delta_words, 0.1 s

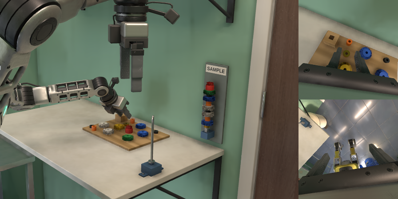R -36 176 781, 0 100 0, 24 0 -97, 110. L -93 499 1533, 41 71 57, 81 0 -58, 36. Base. Camera 1402, 1 27 96, 100 -3 0

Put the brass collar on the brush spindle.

R right 0 L away 1 tipaway 0 B500500500
